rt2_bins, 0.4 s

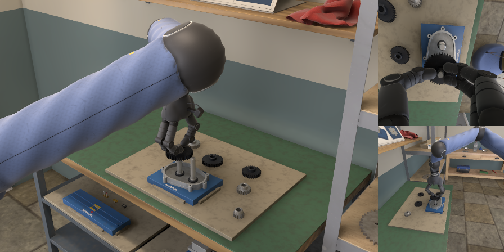R 755 -447 983, 0 1 -100, -95 30 1, 13, tips 0 -21 159, 15 14 160, -15 16 161. Base. Camera -302 -960 1659, 81 37 -45, 41 -91 -1

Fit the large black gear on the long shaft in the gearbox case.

0 128 128 100 128 128 128 255 128 128 128 128 128 128 128 128 128 128 128 128
